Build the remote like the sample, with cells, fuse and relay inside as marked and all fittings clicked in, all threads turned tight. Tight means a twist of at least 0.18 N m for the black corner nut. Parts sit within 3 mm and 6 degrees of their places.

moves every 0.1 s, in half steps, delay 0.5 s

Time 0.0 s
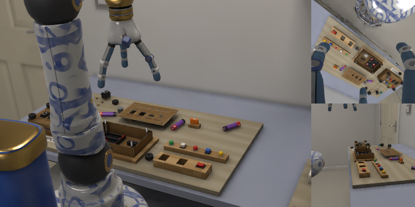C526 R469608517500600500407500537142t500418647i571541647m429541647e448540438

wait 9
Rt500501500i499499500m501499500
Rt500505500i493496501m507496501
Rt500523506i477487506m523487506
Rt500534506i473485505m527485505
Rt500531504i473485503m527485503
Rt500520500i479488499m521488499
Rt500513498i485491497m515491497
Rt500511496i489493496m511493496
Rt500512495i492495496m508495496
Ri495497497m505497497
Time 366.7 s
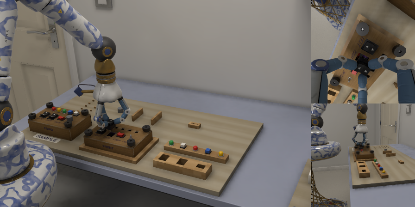C526 R447669560496600496550505586026t500478631i518509632m481509633e397549536

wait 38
R497506499500498496500
R497514499500498491500
R497516499
R500516500501500497500
R500516500
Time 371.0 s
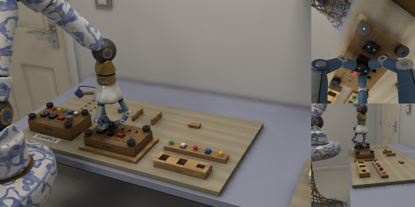C526 R448669560496600496550505586026t500478631i518509632m481509633e398549537

R500514500
R500508500
hold
hold
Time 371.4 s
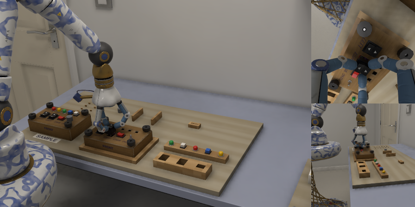C526 R447672559500600496550503587026t500478631i518509632m481509633e397550538

hold
Rt500499500i498500498m503500498
Rt500497501i502503499m499503499
Rt500495501i505504500m496504500
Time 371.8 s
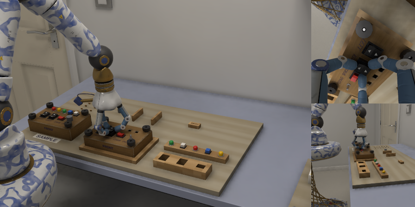C526 R447675559501600496550503587026t500478631i518509632m481509632e398551539

Rt500495502i505504501m495504501
Rt500497501m496503501
hold
hold
hold
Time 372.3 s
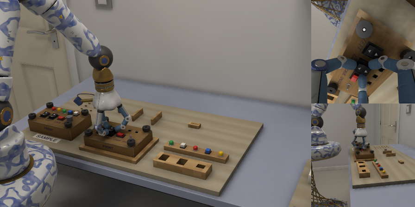C526 R447675559501600496550503587027t500477631i519510632m481510632e398551539

Rt500501500
hold
hold
R500482500
R500466500e482488487
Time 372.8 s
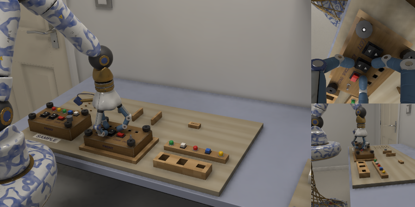C526 R447675559501600496550503587038t500472633i523513633m476514633e398551539

R500462500
R500466500
R502480499
R500494500
hold
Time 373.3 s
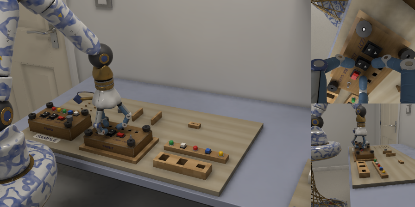C526 R447672559501600496550503587038t500473633i523513633m476514633e398550538

hold
Rt500499500
Rt500493506i506503506m495503506
Rt500477514i520512514m480511514
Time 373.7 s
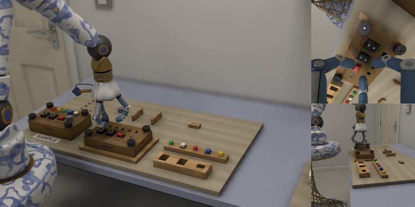C526 R448666559501600496550503587038t500473633i523513633m476514633e394547535

Rt500461514i532519514m468518514
Rt500459508i536521508m464521508
Rt500469500i529517500m471517500
Rt500483498i517510498
hold
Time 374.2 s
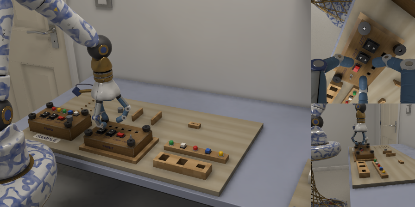C526 R447667560501600496550503587046t500469637i527515636m473516637e395548535

hold
Rt500499500
Rt500501500i499499500m502499500
Rt500511504i493496503m508496503
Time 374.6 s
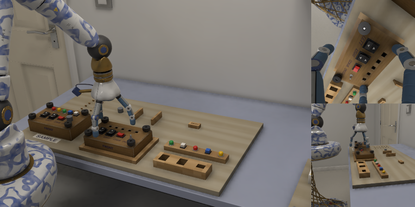C526 R447667560501600496550503587138t500423648i567538648m433538648e395548535

Ri493496503
Rt500511504i492496503m508496503
Rt500511503i492496502m507495502
Rt500511503i492495502m507495502
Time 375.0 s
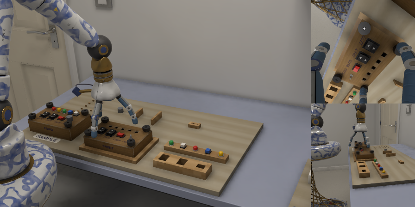C526 R447667560501600496550503587142t500418647i571541646m429541646e395548535

Rt500511502i492495502m508495502
Rt500511502i492495502m508496502
Rt500511501i492495501m508496501
Rt500511501i492495501m508496501
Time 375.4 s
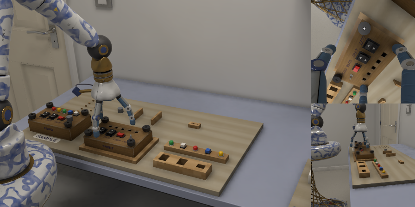C526 R447667560501600496550503587130t500429651i564537649m437537649e395548535

Rt500510501i492495501m508495501
Rt500508500i492496501m508495501
Ri492496500m508495500
R506494499500510500500t500503499i492496500m508496500
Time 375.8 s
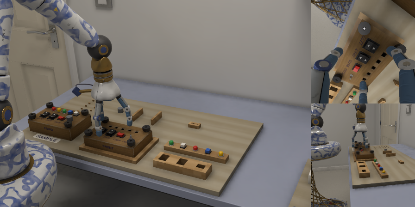C526 R447667560501600496550503587103t500445654i554531652m447531652e395548535

R518484495500526500500t500504499i492495500m508496500
R534484491501550497500t500504499i492495500m508496500
R549492485501576497500t500505499i492495499m507495499
R558498485501592497500t500505499i492496499m507495499
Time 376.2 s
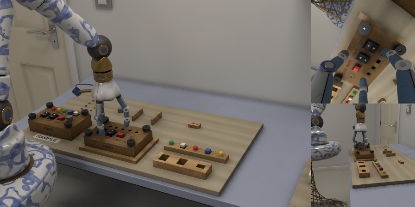C526 R447667560501600496550503587083t500456655i545526653m455526653e395548535

R561500483501596497500t500504499i493496499m507496499
R561500483503596496500t500504499i495497499m506497499
R561500483503596496500t500503499m504498499e524532542
R561500483501596497500t500503498i498498499
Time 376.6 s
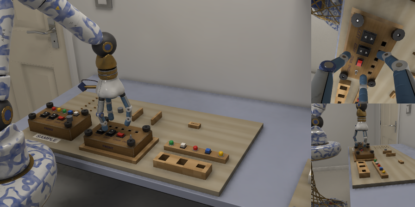C526 R453664558501600496572502569063t500462654i535520653m466520653e395548536

R562500485501596497500t500503498i498499499m502499499
R561500483501596497500t500503498i498499499m502499499
R561498483501598497500t500504498i498499499m502499499
R561498483501598497500t500505498i498499499m502499499
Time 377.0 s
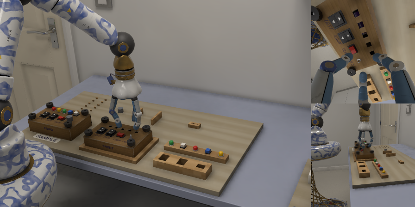C526 R466664555500600498600500503047t500467652i527516651m473516651e400553543

R561500483501596497500t500504498i498499499m502499499
R561500483501596497500t500504498i498499499m502499499e543550525
R561500483501596497500i498499499m502499499e543550521
R560506484501596497500i498499499m501499499e547550511
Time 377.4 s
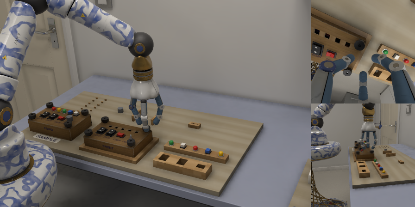C526 R480664551499600498576499435041t500471650i525514650m475514650e408561552

R559516483502592499500i498499499m501499499e548552506
R547528486502572499500i498499499m501499499
R526546493501540497500i499499499m501499499
R508542498501516497500i499499499m501499499
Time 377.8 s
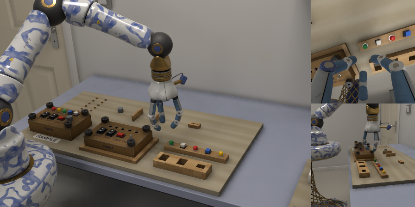C526 R492664548499600499522499402035t500476648i523513649m477513649e417572558

R500522500i499499499
Rm501500499
hold
R500498500
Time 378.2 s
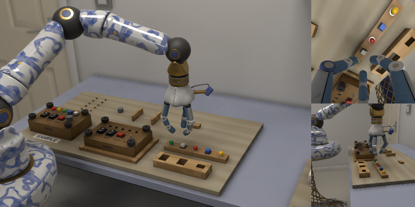C526 R505669545499600500454499411031t500477647i521512648m479512648e428583560

hold
hold
R502498499
hold
hold
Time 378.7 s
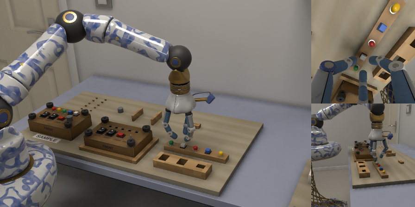C526 R505673545500600500451500413029t500477647i520511647m481511646e429586560

hold
R500518500
R503536501
R503536501498500501500
R502526499
R499514498
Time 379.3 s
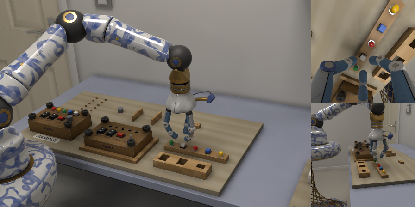C526 R505673545500600500451500413029t500477647i520511647m481511646e429586560

hold
hold
hold
Rt500504500i497498500m502499500
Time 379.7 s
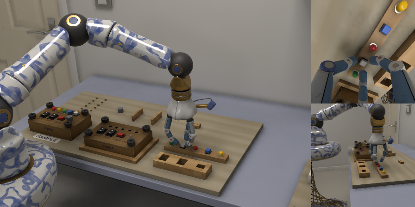C526 R505679545499600500451499413029t500477647i520511647m481511646e431589561

R500498500t500506500i495497500m504498500
R502498499t500506500i495497500
Rt500506499i495497499m504497500
Rt500506500i495497500m504497500
Rt500505500i495497500m504497500
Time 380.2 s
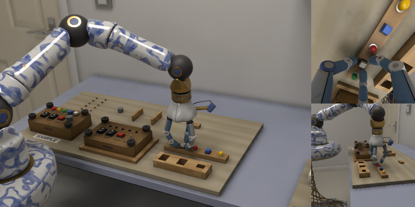C526 R505681545500600499451499413029t500477647i520511647m481511646e431590561

Rt500501500i495498500m501500500
Rt500503498i497498498m503498498
Rt500507496i492496495m509495495
Rt500509496i490495494m511493494
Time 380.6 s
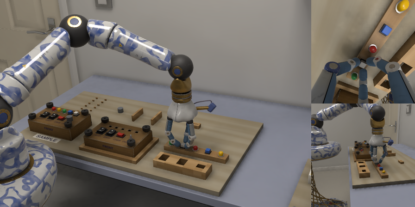C526 R506680545500600499451499413016t500485647i514508647m485509647e431590561

R500498500
R500494500t500507497m510494495
R500488500i491495495
R500484500t500502499i495498497m505498498
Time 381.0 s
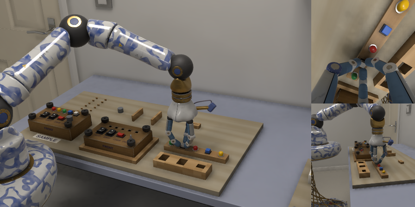C526 R506680545500600499451499413012t500487647i511506647m486508647e431590561

R500480500t500502499i495497497m506498497
R500486500i494497497m507498497
R500494500t500503498i493497496
hold
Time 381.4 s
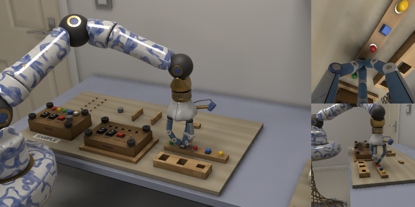C526 R506679545500600499451499413003t500492644i508504645m489505645e431589561

hold
R500504500
R500508500
R500510500
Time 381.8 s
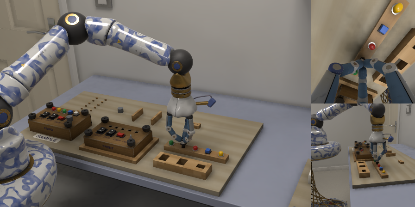C526 R506676545500600499451499413003t500492645i509504645m489505645e430588560

R500508500
hold
R500502500
hold
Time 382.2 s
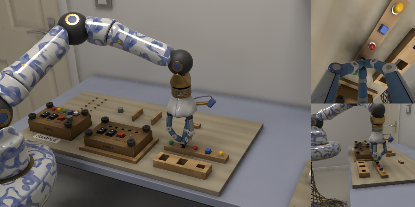C526 R506677545500600499451499413003t500492644i509504645m489505645e431588560

hold
hold
Rt500499500i498499498m503500498
Rt500491501i505504500m496504500
